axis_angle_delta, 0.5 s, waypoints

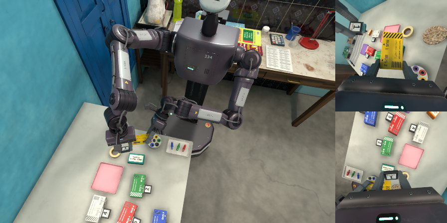R 643 -191 238, 16 8 -98, 53 -85 1, 39. L 525 -140 151, 70 -28 -65, -71 -34 -62, 60. Camera 875 63 1004, -52 -16 -84, -33 94 3

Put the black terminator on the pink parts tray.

right position: 2.5 -2.5 -3.2; rotation: -0.35 -0.07 0.93 32.3; gripper: 2.9
left position: 4.9 5.0 -0.4; rotation: -0.46 0.23 0.86 22.4; gripper: 5.0
